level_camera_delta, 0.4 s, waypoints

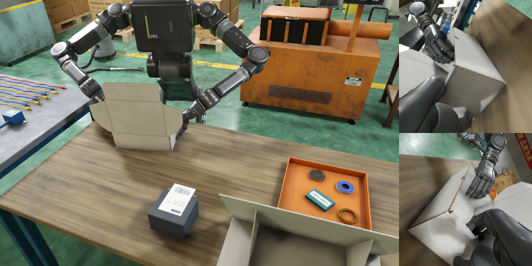R -361 731 1062, 11 93 -35, 97 -17 -16, 35, tips 15 24 124, 21 73 125, 4 75 125, -13 71 122, -28 74 110. L -130 755 1024, -26 88 -41, 96 21 -16, 5, tips 12 -41 123, 21 -59 126, 4 -62 125, -13 -64 122, -28 -67 110. Base. Camera 778, -2 59 81, 100 4 0

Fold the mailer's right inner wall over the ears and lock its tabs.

R495511496489503500477t501511498i499491498m500495500r500497500l500497500 L502511501500500499495t504489496i499510497m500505498r500501500l500503499 B500500500
